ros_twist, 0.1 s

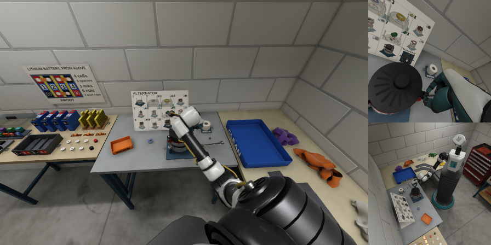R 464 -420 184, 1 1 -100, 55 -84 0, 4, tips 14 32 124, 16 59 126, 7 43 73, -10 40 64, -21 39 58. Base. Head -37 41. Camera 59 -54 733, 60 -45 -66, -60 -80 0

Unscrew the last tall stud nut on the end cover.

twist: {linear: {x: 0.004, y: -0.004, z: -0.004}, angular: {x: 0.01, y: 0.01, z: 0.36}}
gripper: {position: 0.003}
thumb: {thumb_x: 0.000, thumb_y: 0.000, thumb_z: 0.000}
index: {index_x: 0.001, index_y: -0.016, index_z: -0.001}
middle: {middle_x: 0.000, middle_y: 0.000, middle_z: 0.000}
ring: {ring_x: 0.000, ring_y: 0.000, ring_z: 0.000}
little: {little_x: 0.000, little_y: 0.000, little_z: 0.000}
cmd_vel: {linear: {x: 0.000, y: 0.000}, angular: {z: 0.00}}
head: {pan: 0.00, tilt: 0.00}
